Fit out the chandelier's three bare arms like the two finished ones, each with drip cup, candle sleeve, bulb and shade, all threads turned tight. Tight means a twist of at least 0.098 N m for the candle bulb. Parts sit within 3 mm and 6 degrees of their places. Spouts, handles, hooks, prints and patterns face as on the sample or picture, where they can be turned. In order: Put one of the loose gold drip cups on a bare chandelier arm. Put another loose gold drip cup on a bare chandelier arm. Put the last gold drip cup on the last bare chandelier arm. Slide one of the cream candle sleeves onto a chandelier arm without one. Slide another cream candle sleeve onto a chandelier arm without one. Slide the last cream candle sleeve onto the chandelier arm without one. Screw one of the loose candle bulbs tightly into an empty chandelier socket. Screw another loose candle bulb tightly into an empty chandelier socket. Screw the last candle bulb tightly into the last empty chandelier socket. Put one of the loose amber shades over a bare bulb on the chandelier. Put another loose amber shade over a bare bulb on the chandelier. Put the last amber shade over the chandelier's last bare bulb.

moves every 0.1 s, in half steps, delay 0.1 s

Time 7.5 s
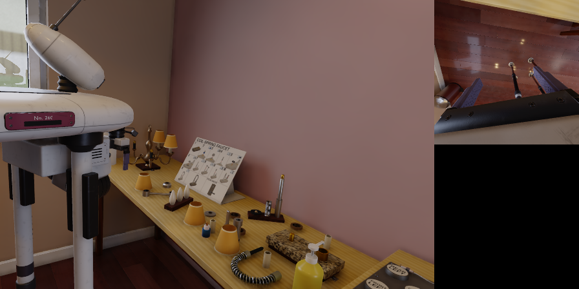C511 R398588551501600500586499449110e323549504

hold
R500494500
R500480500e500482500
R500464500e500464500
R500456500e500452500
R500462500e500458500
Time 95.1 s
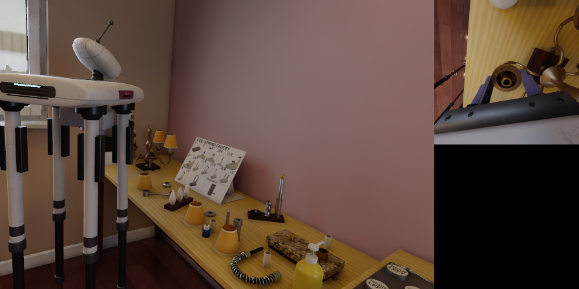C511 R349618757499600500538501593057e311561675

R500538500
R501524502
R500514500
hold
hold
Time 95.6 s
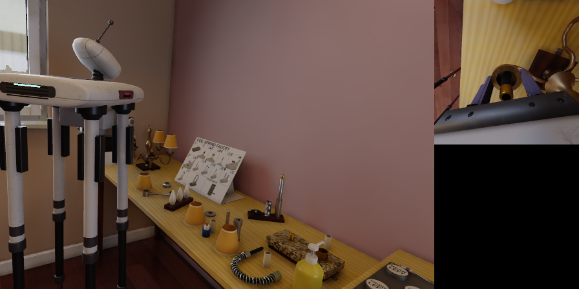C511 R349626757499600500538501592057e310565676

R500504500498500501513
hold
R500504500500500500500
hold
hold
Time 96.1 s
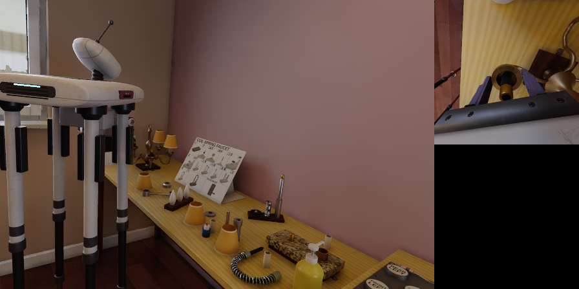C511 R349626757499600499538501592069e311565676

hold
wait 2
R500486500
R500470500
R500440500
R501418498500500500467
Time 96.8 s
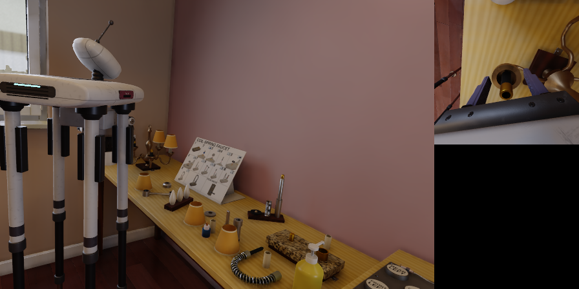C511 R349624757499600499538501592070e311563676

R506398492
R511392482
R520390469
R529394458
R533398451
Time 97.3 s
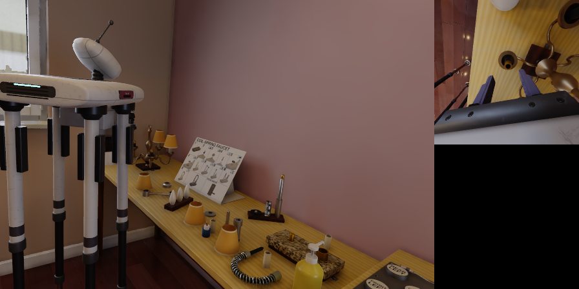C511 R351600754499600500538501593045e311551674

R535402448
R533408449
R531420456498498501500
R524440468
R515462479
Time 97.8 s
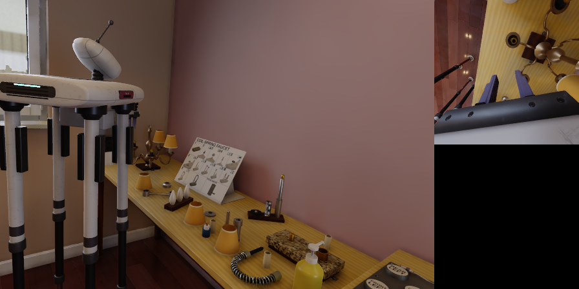C511 R360576742499600500537500593037e312539669

R507482490
hold
hold
hold
hold
hold
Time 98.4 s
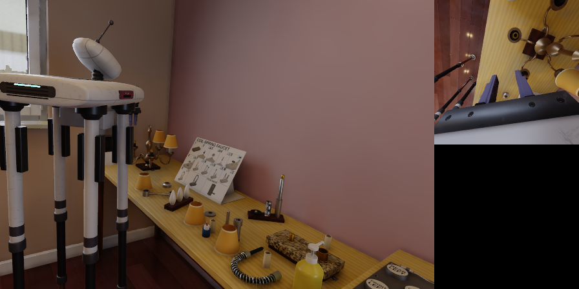C511 R362570739499600499537501593037e313536668

B499498498
B498495493
B497491488
B496487483
B495483478
B494479473
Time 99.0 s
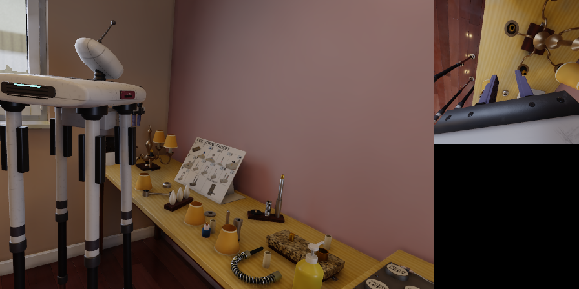C511 R370570738499600499539501592037e319536668

B492475468
B491472464
B490469459
B489467456
B488464452
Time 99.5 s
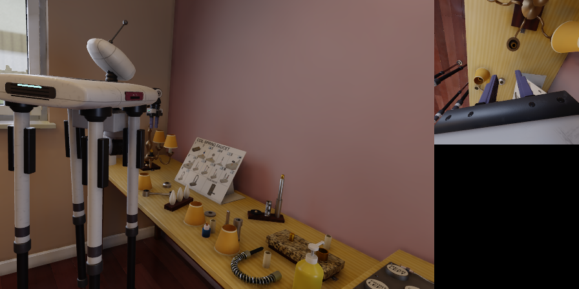C511 R404570730499600499550501587037e346536666

B487461449
B486459446
B485457443
B484455441
B484454439
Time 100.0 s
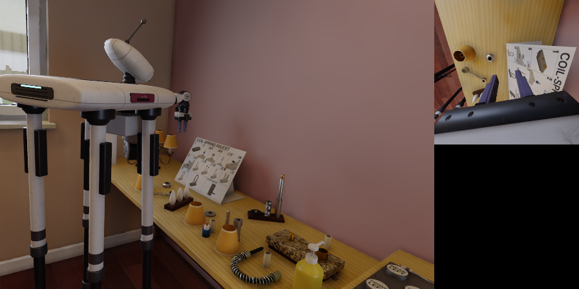C511 R455571709499600500564501576037e386536657

B483453438
B483453437
B483452437
B483452437
B483452437
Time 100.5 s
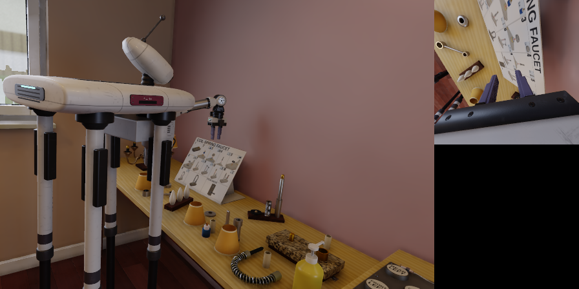C511 R510570673499600500579501561037e431536637

B484453438
B484454439
B484456441
B485457443
B486459445
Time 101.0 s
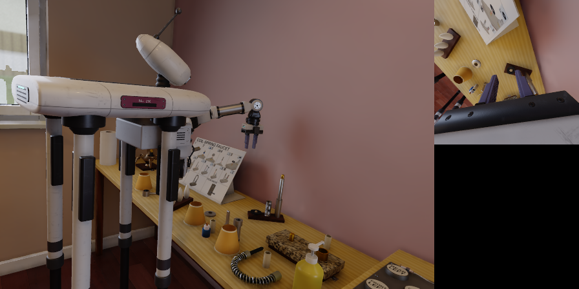C511 R556571626499600500591501542037e471536607

B487460448
B487463451
B488466455
B490469459
B491472463
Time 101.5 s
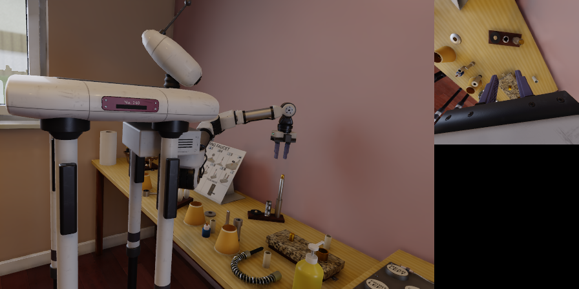C511 R585570580499600501597501526037e499536577

B492475467
B493479472
B495482477
B496486482
B497490487
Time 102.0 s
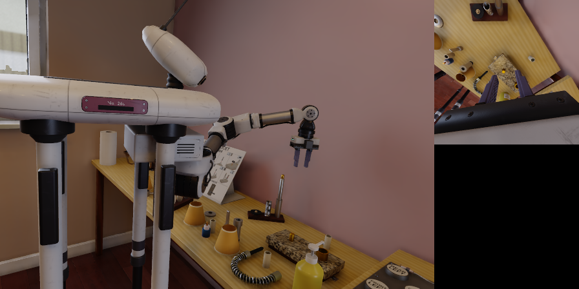C511 R599570549499600501599501515037e513536556

B498494492
hold
hold
hold
hold
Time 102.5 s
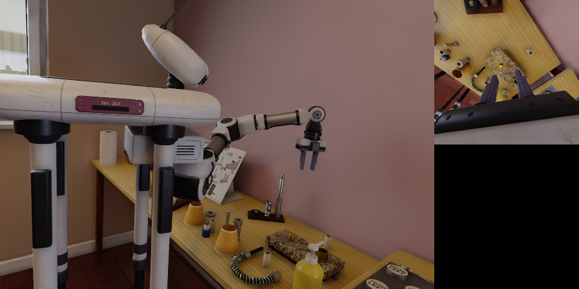C511 R602570542499600501599501512037e516536551

hold
R506512498
R513528496
R527552492
R536572489500498500500
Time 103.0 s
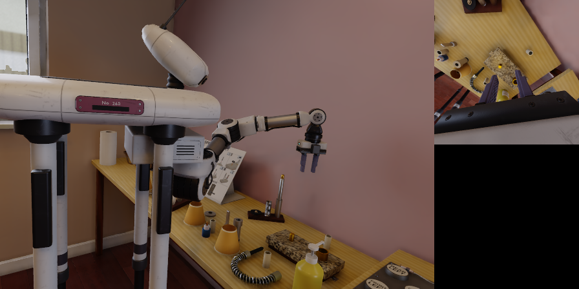C511 R604574541499600500599501512037e517537551

R547592488
R550600487499498498500
R552606487499498498500
R552606487
R554606484502498499500
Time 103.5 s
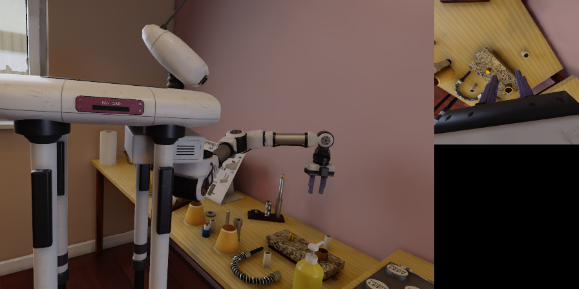C511 R615598538499600500599501514037e526548551

R554606484501496498500
R554606486
R553604489499498498500
R548596492
R541586496
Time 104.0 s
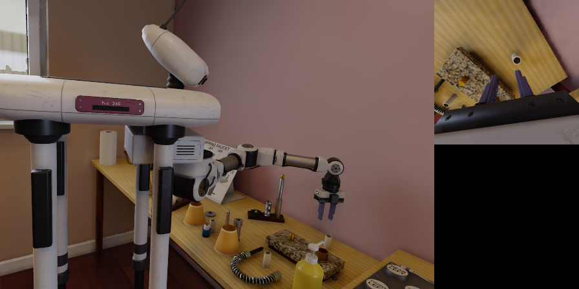C511 R628624535499600501599501516037e538561546

R528564502
R518542503499498498500
R507518504
R502506501
hold
